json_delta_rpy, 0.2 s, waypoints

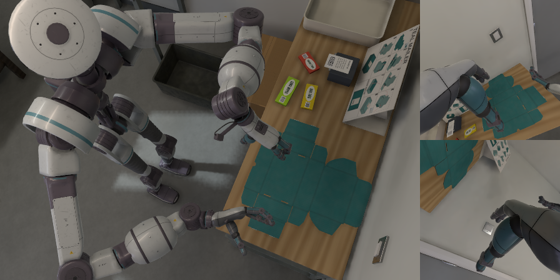R 721 -243 1066, 93 -38 5, 37 93 6, 119, tips 21 -14 152, 30 130 154, 6 130 154. L 645 20 1256, 0 0 -100, -100 0 0, 119, tips 22 14 152, 30 -130 154, 6 -130 154. Base. Camera 783 -402 2535, -23 28 -93, 91 39 -11

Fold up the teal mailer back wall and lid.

{"right": {"position": {"x": 21.9, "y": -14.2, "z": -14.4}, "rotation": {"roll": 6.1, "pitch": 5.4, "yaw": -5.2}, "thumb": {"thumb_x": -0.2, "thumb_y": 0.1, "thumb_z": 0.0}, "index": {"index_x": 0.1, "index_y": -0.1, "index_z": 0.1}, "middle": {"middle_x": -0.1, "middle_y": -0.1, "middle_z": 0.0}}, "left": {"position": {"x": -0.1, "y": -0.3, "z": 0.5}}, "base": {"forward": 0.0, "left": -0.1, "turn_left": 0.0}}
